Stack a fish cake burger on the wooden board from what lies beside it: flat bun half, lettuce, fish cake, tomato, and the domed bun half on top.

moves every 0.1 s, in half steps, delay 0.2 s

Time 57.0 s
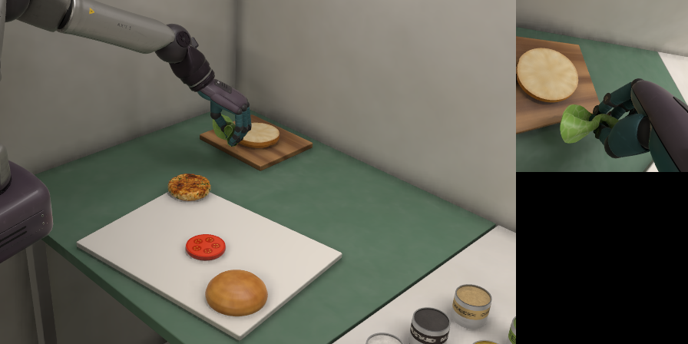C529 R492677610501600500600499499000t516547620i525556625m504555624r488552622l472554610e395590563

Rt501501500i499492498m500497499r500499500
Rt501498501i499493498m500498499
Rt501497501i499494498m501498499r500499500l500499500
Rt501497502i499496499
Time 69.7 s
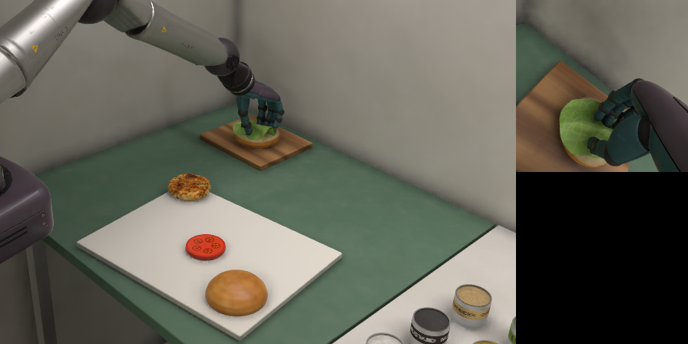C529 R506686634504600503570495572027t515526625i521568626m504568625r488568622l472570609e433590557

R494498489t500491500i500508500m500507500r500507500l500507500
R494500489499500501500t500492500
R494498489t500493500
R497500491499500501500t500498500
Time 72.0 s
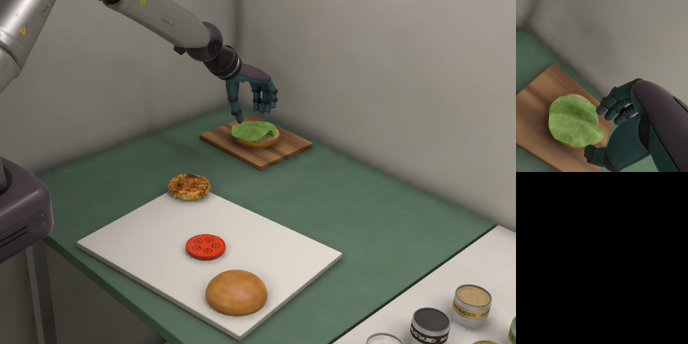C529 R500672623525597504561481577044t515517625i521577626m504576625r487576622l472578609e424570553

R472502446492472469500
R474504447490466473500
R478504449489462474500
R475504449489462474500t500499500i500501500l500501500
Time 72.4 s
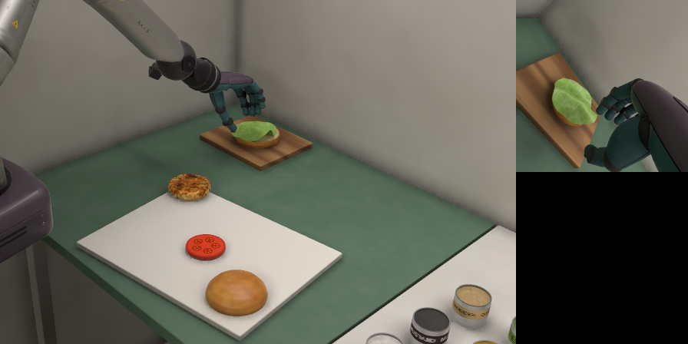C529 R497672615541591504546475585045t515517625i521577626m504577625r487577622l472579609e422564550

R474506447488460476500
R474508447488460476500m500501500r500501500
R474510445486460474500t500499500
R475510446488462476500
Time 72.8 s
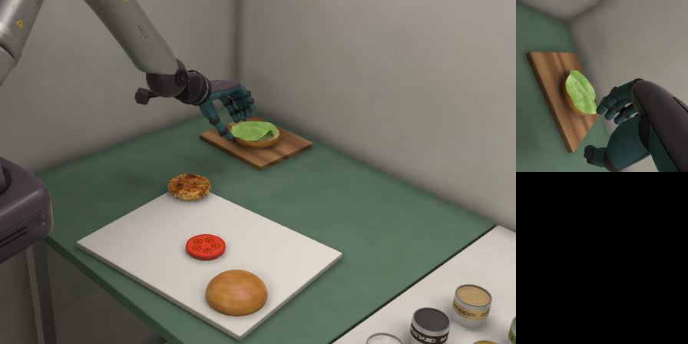C529 R492673605554584510518477596046t515517625i521577626m504578625r487578622l472580610e427559545

R478510449489460480500
R481510452490458487500t500499500i500501500l500501500
R484508455493454493500
R485506456493452496500
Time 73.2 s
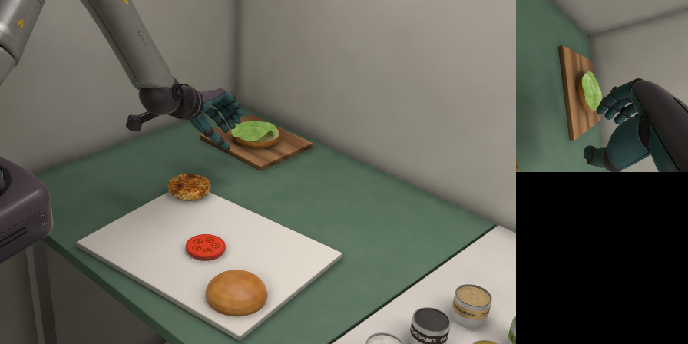C529 R489675598560578517496482598047t515516625i521578626m504578626r487578622l472580610e430558542

R486506457493452496500
R486508460493452496500m500501500r500501500
R486508460493452496500
R489508460492452497500
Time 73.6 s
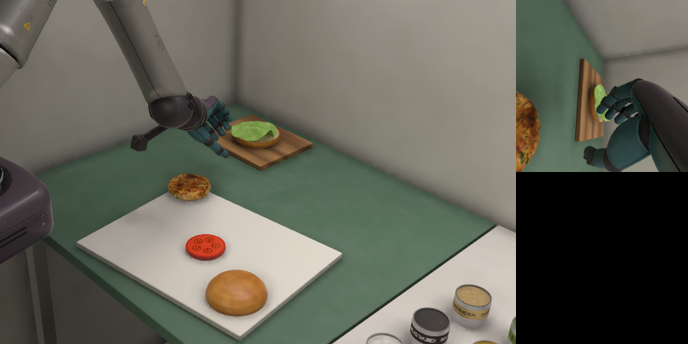C529 R486676591555577532465487593048t515515625i521578626m504579626r487579622l472581610e438556537

R489506460490452496500
R491506462490452496500t500499500i500501500r500501500l500501500
R489508463493452496500
R491508465493452496500
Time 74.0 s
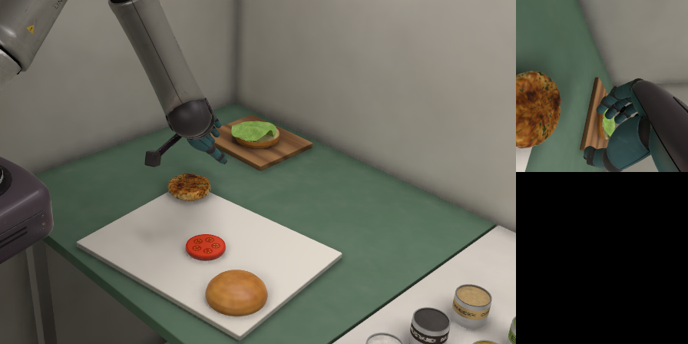C529 R484677586547577542440493580049t515515625i521579626m504579626r487579622l472581610e444556533

R491508465493454496500
R492506466493454496500
R489508463496452499500
R491510462499452501500
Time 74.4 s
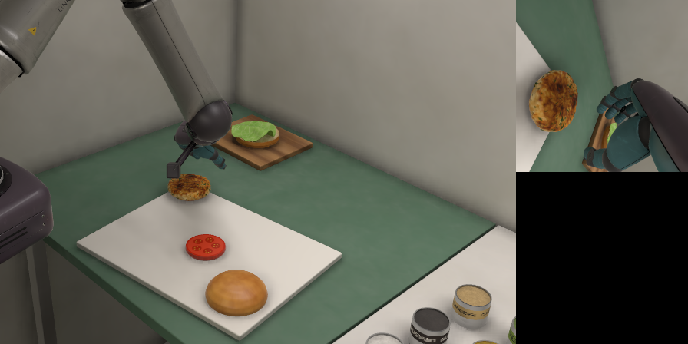C529 R482679580536578551420498560049t515515625i521579626m504579626r487580622l472582610e447558532

R489512460500452503500
R489510463500452503500
R489510463500450503500
R491510465503450503500
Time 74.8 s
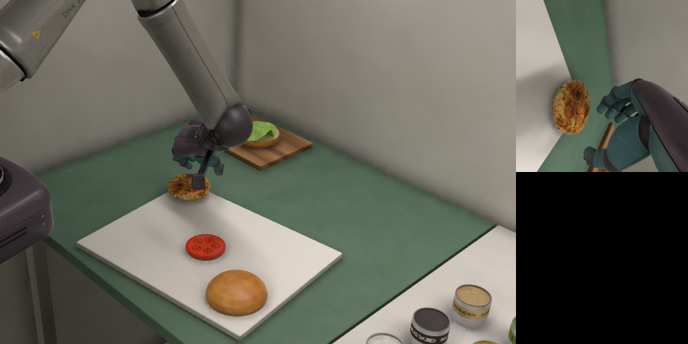C529 R479681574520578559406497535049t515515625i521579626m504579626r487580622l472582610e452562532

R491512465503452503500
R492512466503452503500
R492512469501452504500
R492510472500454503500
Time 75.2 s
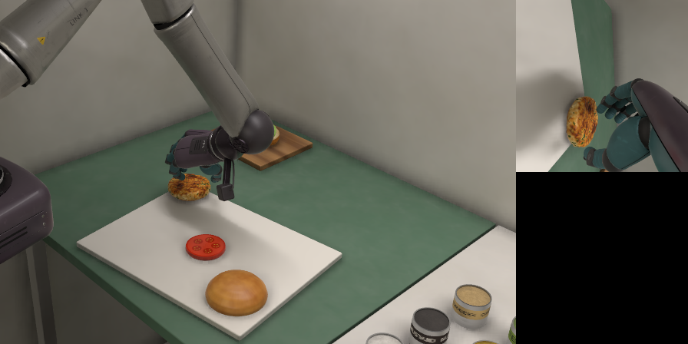C529 R477682570503578563401495510049t515515625i521579626m504579626r487580622l472582610e456568532

R495506480500466503500
hold
hold
R499500499
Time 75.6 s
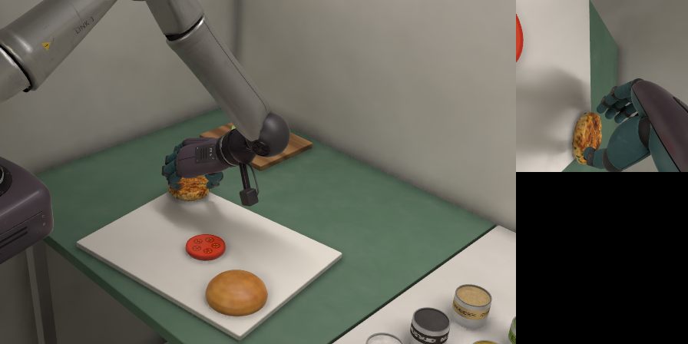C529 R476684566488577562401494489049t515515625i521579626m504579626r487580622l472582610e458573533

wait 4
R497500500
hold
hold
R500516500
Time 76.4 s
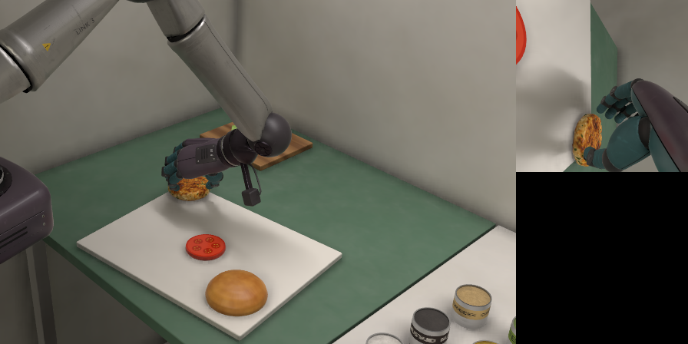C529 R476684566488578562401493489049t515515625i521579626m504579626r487580622l472582610e458573534

R501530501501502499500
R501540501
R499536504
R491524517
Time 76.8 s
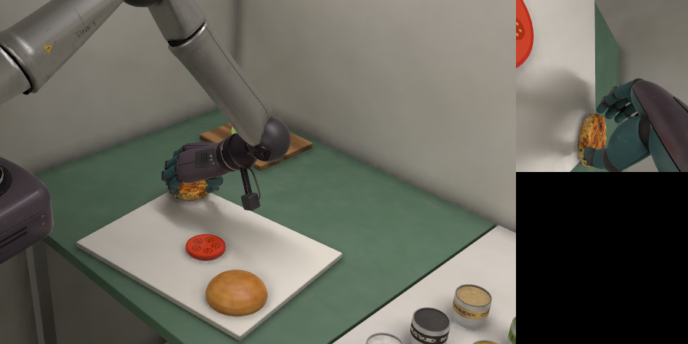C529 R476689567489577562401494489049t515515625i521579626m504579626r487580622l472582610e459576534

R487510532
R485504539
R485500537t500494500i500506500m500506500r500505500l500505500
R490498524t500480499i500520499m500521499r500517500l500516496
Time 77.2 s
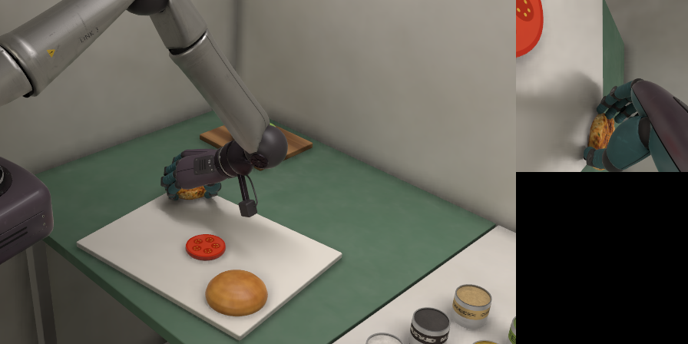C529 R474691572489577562401494489050t515514624i521579626m504579625r487580622l472582610e459578536

R493496513t501471497i500529497m500533498r500522500l500520493
R496496507t502471494i500518498m500528497l500515494
R497496508t501488498i500507499m500508500r500510499
R494498520t500501501i500499500m500496501
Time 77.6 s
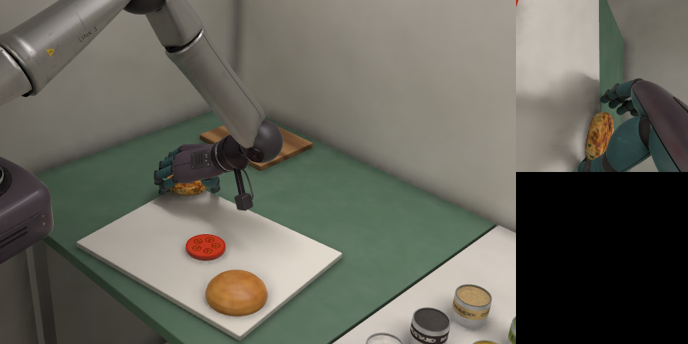C529 R473691574489577562401494489096t515487622i521606624m504610624r487601622l472602604e457578537

R494498531501500499500t499506503
R493502535500500497500
R493508532500500497500
R496516521
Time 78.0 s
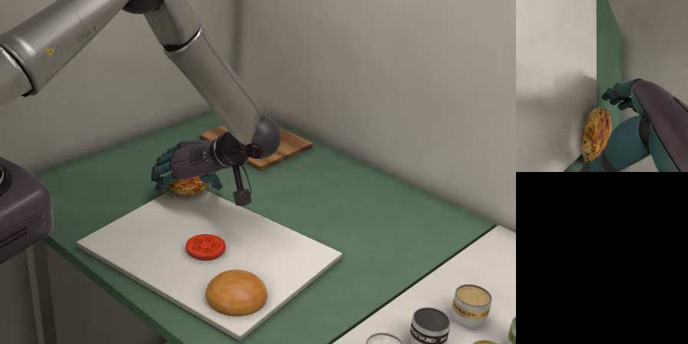C529 R472691579489577563401495489096t515488623i521605624m504606625r487605622l472604603e456579539

R497520511
hold
R499508499
hold
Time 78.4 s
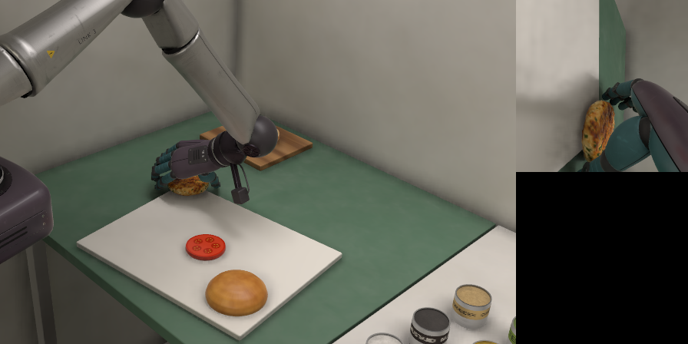C529 R472694582490577562401495489096t515488623i521605624m504606625r487605622l472604603e456581540

hold
hold
R501498496t500517501i500493501m500487500r500488500l501491504
Ri500492501
Ri500488501m500488500r500488500l500495503
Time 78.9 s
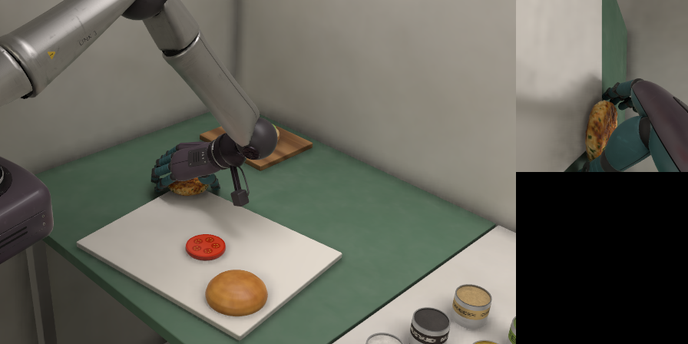C529 R472694582490577562401495489087t515497624i521601625m504599625r487598622l472598605e456582540

R500498497t500504500i500493500r500495500l500498501
R500496497i500494500m500495500r500496500l500495502
R500490497t500506500i500499500m500499500r500496500l500493503
R500482497t500511500i500497501m500499500
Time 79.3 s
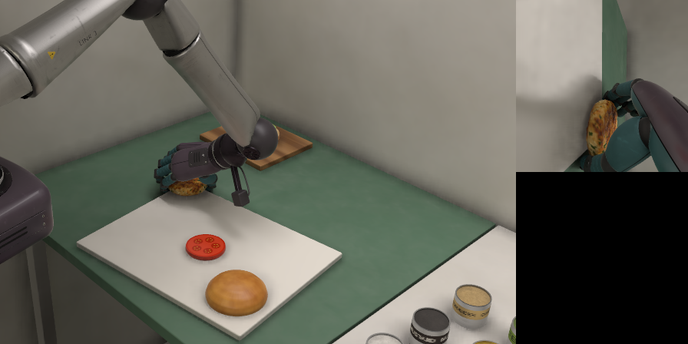C529 R472694582490577562401495489073t515504624i521591625m504592625r487590622l472594607e456582540

R499472499t500511500m500499500
R499464499m500498500r500498500
R499456499t500504500l500499500
R499454499t500502500r500498500l500498500
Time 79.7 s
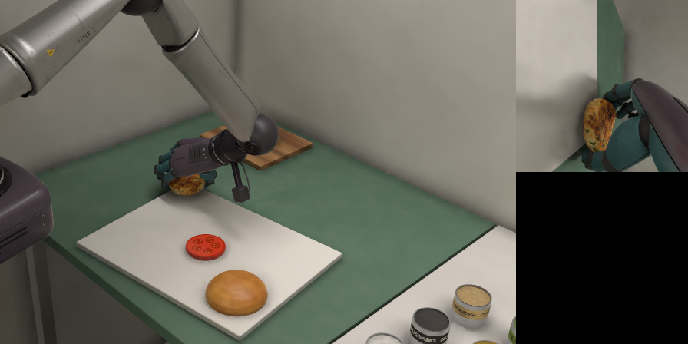C529 R472689581490577562401495489064t516512624i521590626m504592625r487587622l472589609e455579539

R499458499t499501500i500499500m500498500
R499472499t499500500
hold
R500494497
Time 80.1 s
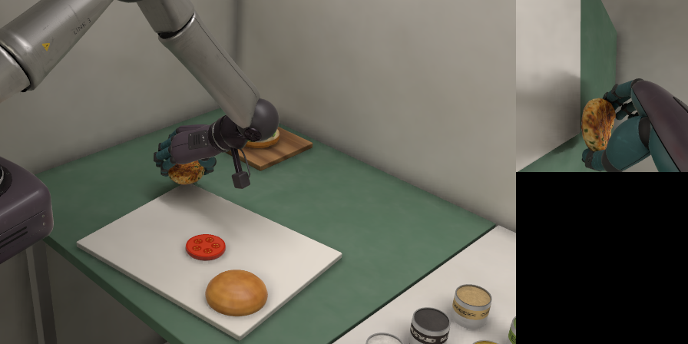C529 R472683581490577562401495489065t515511624i521590626m504591625r487585622l472587609e453574538

Rt500501500i500500499
hold
Rt500501500
hold
R503496500i500499501
R518490510501508499500
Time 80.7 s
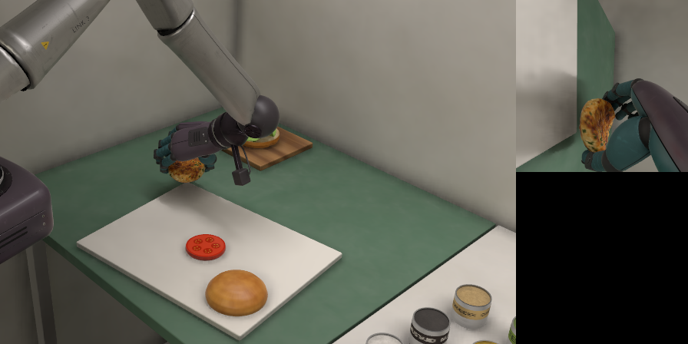C529 R472683581490577562401495489066t516510624i521590625m504591625r487585622l472587609e453573538

R538480522501518499500
R556474537501528499500
R563472550503532500500
R562474557503538500500
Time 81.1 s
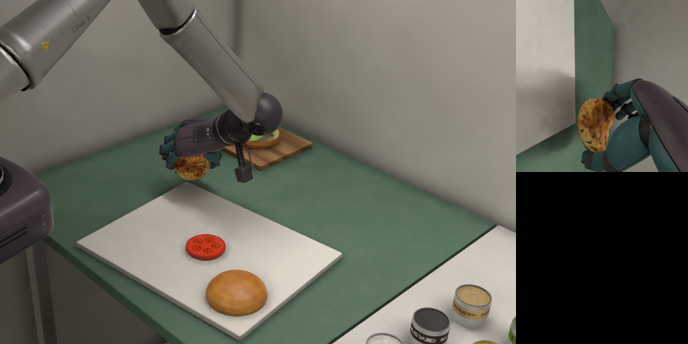C529 R477681585495577563400496497065t516510624i521590626m504591625r487585622l472587609e454573537

R554478561503542500500
R550480566501544499500
R547482571504546499500
R546484578504546499500e494500506
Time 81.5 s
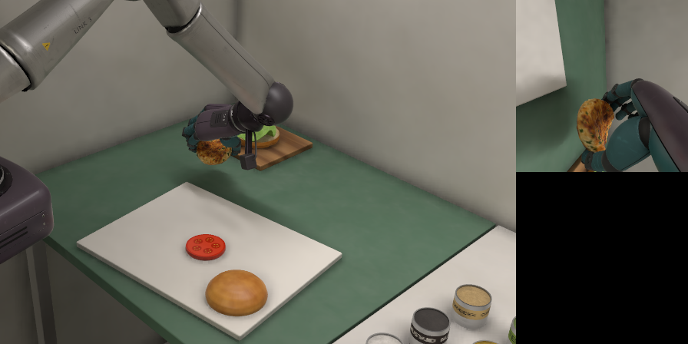C529 R489677597512577563403496524065t516510624i521590626m504591625r487585622l472587609e454573537

R544486583504548499500e493504510
R543490584503548497500e489506514
R539492582503548497500
R536494580503546497500
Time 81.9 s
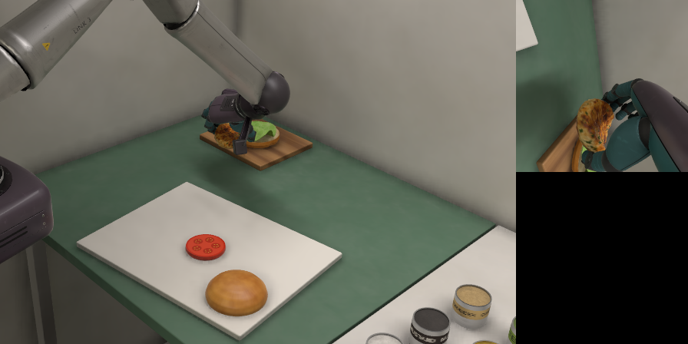C529 R498675611529576559413496549065t516510624i521590626m504591625r487585622l472587609e453573539

R532496578504544499500
R530500582503542500500
R529506584503538500500
R524510579501534499500
